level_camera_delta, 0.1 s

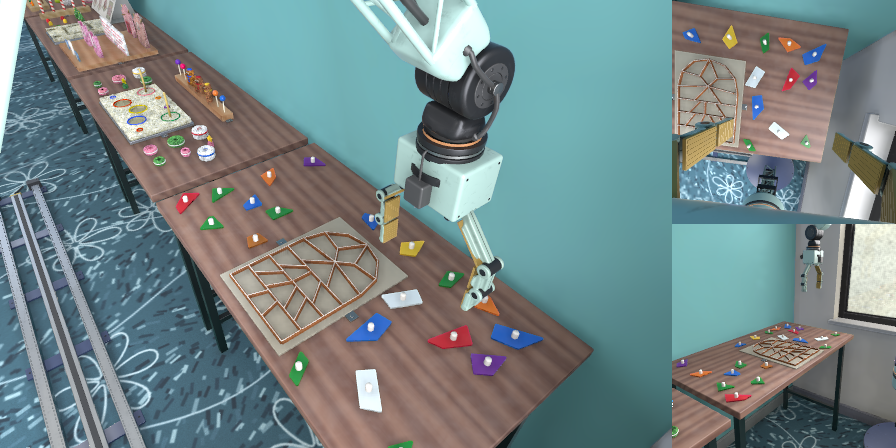R 150 552 512, 0 100 0, 60 0 -80, 176. Base. Camera 863, 0 66 75, 100 0 0

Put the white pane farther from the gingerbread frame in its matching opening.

R500500500500500500460
